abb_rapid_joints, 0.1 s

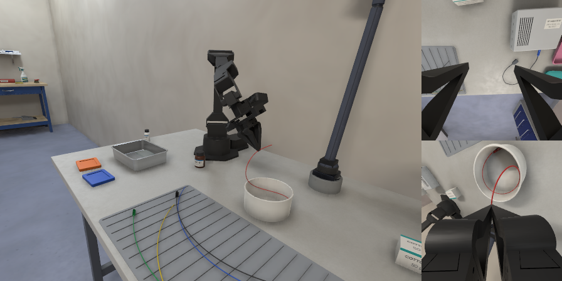R joints 48 -2 109 35 59 -140, 251 -111 168, -18 54 -82, -18 -84 -51, 0. L joints 30 -11 100 -4 89 27, 334 330 230, 5 5 -100, 5 100 6, 66. Camera 760 235 373, -65 -69 -30, -73 68 3
T_ROB_R: MoveAbsJ [47.7,-1.6,109.4,35.3,58.6,-140.2], vmax, fine, tool0;
T_ROB_R: g_MoveTo 0.0;
T_ROB_L: MoveAbsJ [29.8,-10.6,100.3,-4.1,89.3,27.0], vmax, fine, tool0;
T_ROB_L: g_MoveTo 66.0;

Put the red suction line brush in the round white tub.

T_ROB_R: MoveAbsJ [47.7,0.7,106.6,35.3,61.2,-140.1], vmax, fine, tool0;
